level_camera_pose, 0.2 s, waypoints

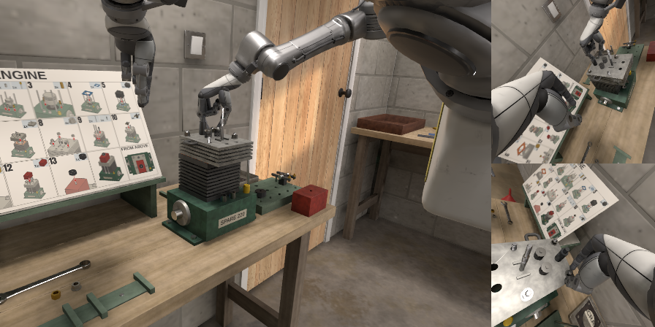R -79 167 873, 1 100 1, -100 1 10, 7, tips 16 35 133, 16 68 136, 7 47 70, -10 45 62. L -186 70 609, 0 100 0, 20 0 -98, 11, tips 15 -31 134, 16 -70 136, 7 -47 80, -11 -44 71. Base. Camera 422, 2 29 96, 100 -6 0
R480542468501600501400501510007t500500500i500500500m500500500r500500500 L453517402500600500520500402011t500500500i500500500m500500500r500500500 B500500500

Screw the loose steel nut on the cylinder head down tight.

R480542468500600500402500479006i500497500 Li500499500
